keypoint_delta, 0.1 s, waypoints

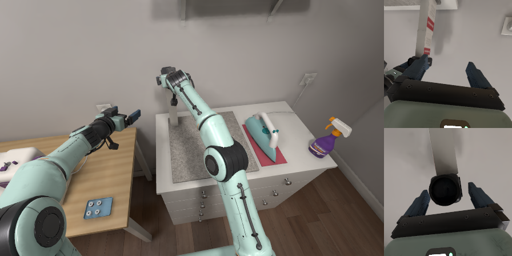R -103 416 666, -26 46 85, -96 1 -29, 94. L -274 471 498, 20 36 91, -98 0 21, 94. Camera 754, 0 76 65, 100 0 0

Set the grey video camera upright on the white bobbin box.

R511490461498499501498498500 L502500501498500499498500501
